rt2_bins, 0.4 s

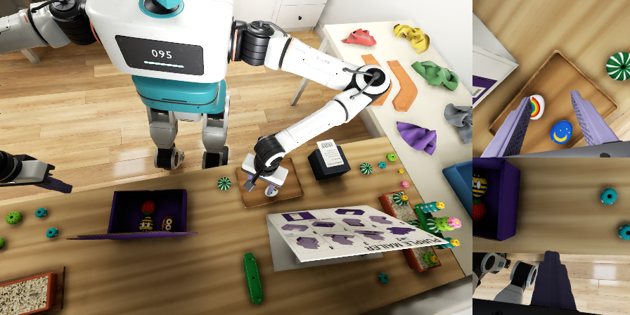R 435 -290 131, -2 17 -98, 9 -98 -18, 0. L 370 317 91, 7 12 -99, -41 -90 -14, 61. Base. Camera 589 163 819, -41 8 -91, -5 99 11

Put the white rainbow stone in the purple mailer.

0 128 128 128 128 128 128 254 119 170 125 131 129 121 134 128 128 128
